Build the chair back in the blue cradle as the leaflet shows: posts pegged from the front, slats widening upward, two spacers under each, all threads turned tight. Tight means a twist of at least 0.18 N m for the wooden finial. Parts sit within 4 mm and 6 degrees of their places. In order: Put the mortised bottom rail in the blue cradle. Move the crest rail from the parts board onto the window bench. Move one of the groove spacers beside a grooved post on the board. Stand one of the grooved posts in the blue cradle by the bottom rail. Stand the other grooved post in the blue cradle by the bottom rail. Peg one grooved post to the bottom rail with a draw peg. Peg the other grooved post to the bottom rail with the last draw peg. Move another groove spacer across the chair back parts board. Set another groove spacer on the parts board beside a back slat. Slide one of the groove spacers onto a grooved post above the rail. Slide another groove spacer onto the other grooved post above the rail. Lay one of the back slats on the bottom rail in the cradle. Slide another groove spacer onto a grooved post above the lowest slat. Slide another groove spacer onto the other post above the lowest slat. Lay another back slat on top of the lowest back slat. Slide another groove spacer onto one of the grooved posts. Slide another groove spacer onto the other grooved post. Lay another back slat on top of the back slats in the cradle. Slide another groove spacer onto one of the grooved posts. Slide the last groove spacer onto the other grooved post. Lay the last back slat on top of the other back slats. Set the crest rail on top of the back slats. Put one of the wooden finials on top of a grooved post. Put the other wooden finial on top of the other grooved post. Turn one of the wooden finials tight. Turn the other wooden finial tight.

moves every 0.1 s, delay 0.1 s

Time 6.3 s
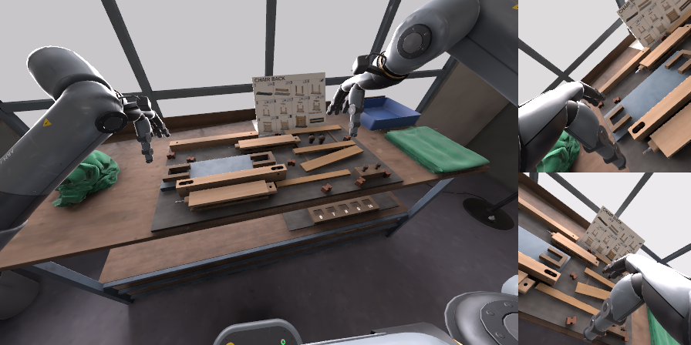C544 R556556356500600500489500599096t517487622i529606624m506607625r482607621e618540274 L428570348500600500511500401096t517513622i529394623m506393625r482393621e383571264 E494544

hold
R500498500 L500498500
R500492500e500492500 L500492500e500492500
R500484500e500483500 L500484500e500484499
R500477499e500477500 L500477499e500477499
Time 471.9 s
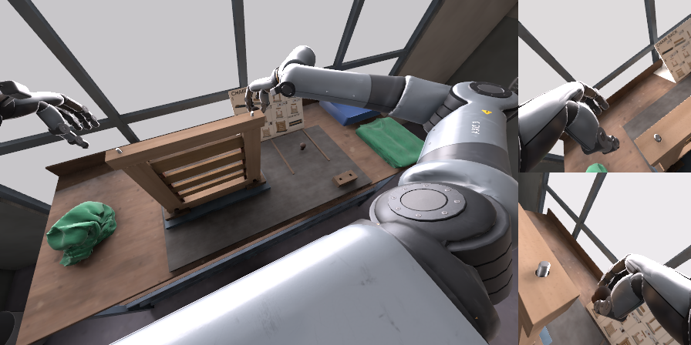C555 R494595384483599502422486560024t517526624i525566625m506566624r487542557e594549316 L390576330513599507528503404056t517490624i527418625m506417625r484417621e374548215 E476555

R467468469501484503500 L494548474501502498500e504494468
R466471468501484503500 L496547473501502498500e505494472
R464473468501484503500 L497547472501502498500e506491477
R463476467501483503500e482500513 L498547471501502497500
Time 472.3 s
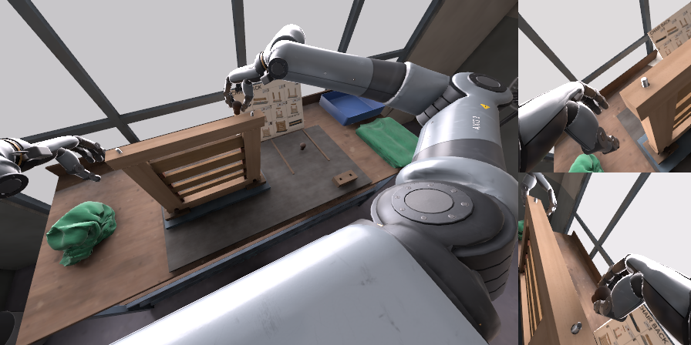C555 R480582370479598499410481540024t517526624i525566625m506566624r487542557e590547319 L388597319516599507525503403056t517490624i527418625m506417625r484417621e375545201 E476555

R462477467502483504500e480499514 L498546470501502497500
R460480466502484504500 L499545468501503498500
R459484466501484503500 L500544466501502498500
R458487467501484503500 L501542465501502498500
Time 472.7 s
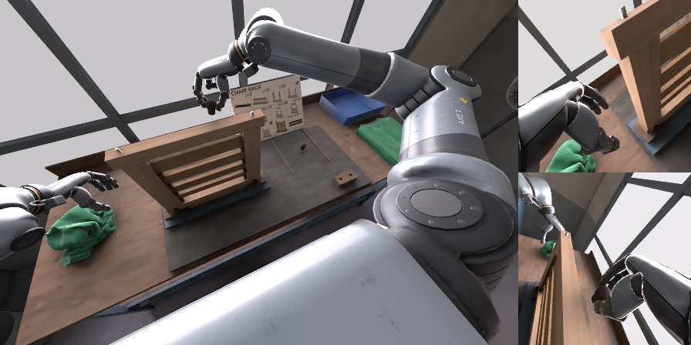C555 R464572356475597496404476516024t517526624i525566625m506566624r487542557e581548325 L388617306519598508522504402056t517490624i527418625m506417625r484417621e378540193 E476555

R457490467501484503500 L503541463501502498500
R456493467502484503500 L504537462501502498500
R455495469502484503500e459504511 L505532462501502498500
R454499469502485503500e454502509 L506525467500502498500
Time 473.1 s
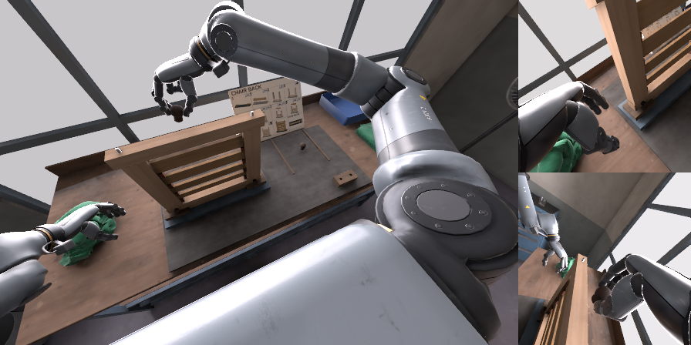C555 R445567341472596492404472492024t517526624i525566625m506566624r487542557e566551332 L389634290522597509519505402056t517490624i527418625m506417625r484417621e380540187 E476555

R453502470502486503500e452503506 L504518475
R454505473501486502500e454506502 L502509487
R457506477501487502500e454505499
R465507482501490502500e464504497
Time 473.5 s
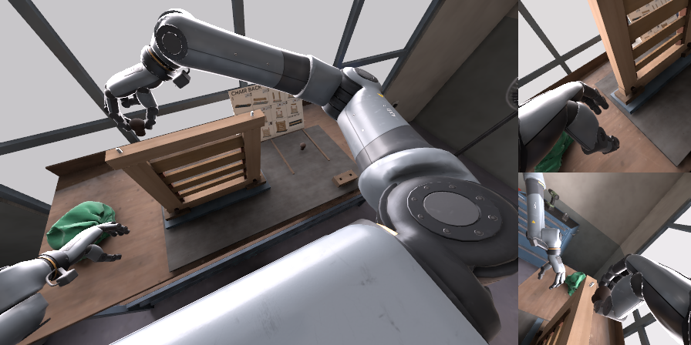C555 R425568329472595488410469471024t517526624i525566625m506566624r487542557e545552335 L391642280524597509517505402056t517490624i527418625m506417625r484417621e382544181 E476555

R476505487501493502500e476501497
R488502493e487501498
hold
hold
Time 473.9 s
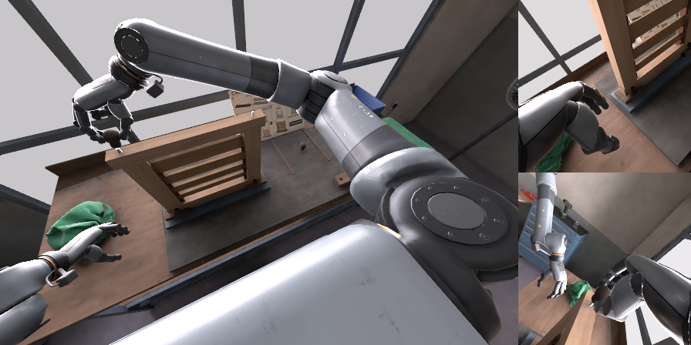C555 R414570322471595485414468460024t517526624i525566625m506566624r487542557e534553333 L391642280524597509517505402056t517490624i527418625m506417625r484417621e383544181 E476555

hold
hold
hold
hold
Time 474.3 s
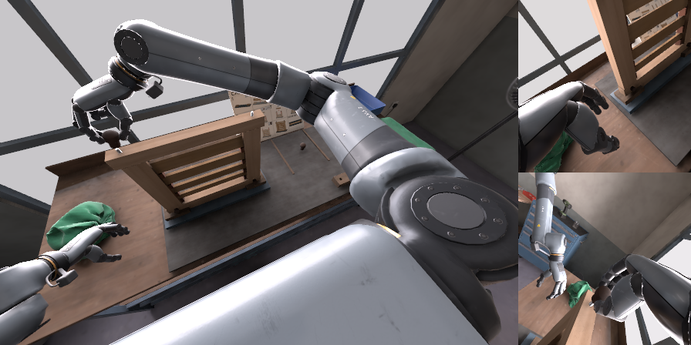C555 R414570323471595486414467460024t517526624i525566625m506566624r487542557e533553333 L391642280524597509517505402056t517490624i527418625m506417625r484417621e382544181 E476555

L499500500
hold
L500500500
hold
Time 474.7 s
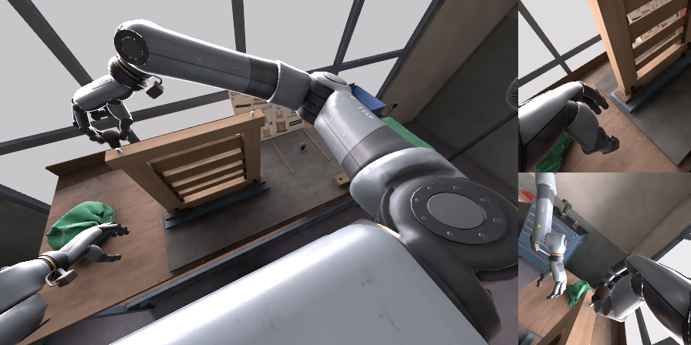C555 R414570323471595486414467461024t517526624i525566625m506566624r487542557e533553333 L390642280524597509517505402056t517490624i527418625m506417625r484417621e382544181 E476555

hold
R500504501498499502500
R499507502496499503500
R499509502
R500507501
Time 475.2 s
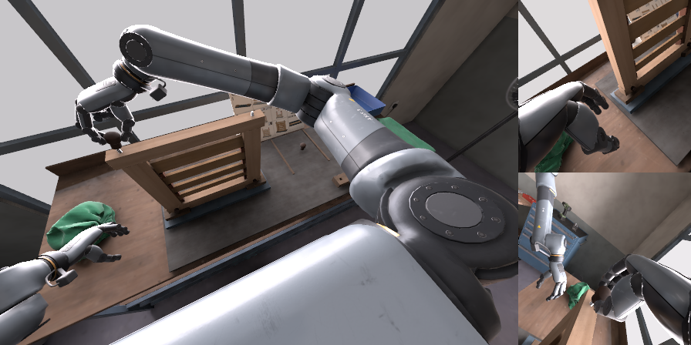C555 R414571323469593483415464461024t517526624i525566625m506566624r487542557e534556333 L390642280524597509517505402056t517490624i527418625m506417625r484417621e382544181 E476555

R499505499
R497502498501500498500
R494501497503500492500
R492501496506500487500
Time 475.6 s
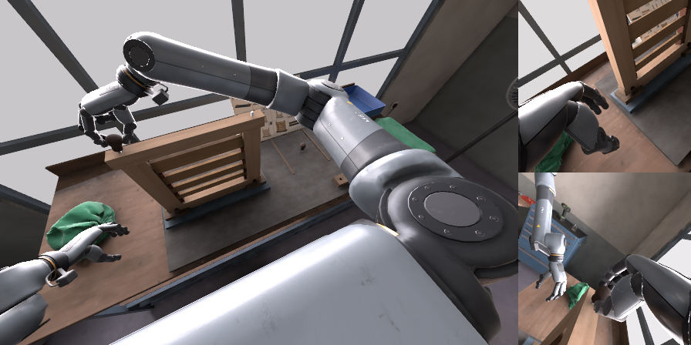C555 R413573323469593482415465461024t517526624i525566625m506566624r487542557e533556333 L390642280524597509517505402056t517490624i527418625m506417625r484417621e382544181 E476555

R492501497507500485500
R494499498507500486500
R497500498506500488500
R499501498504500491500
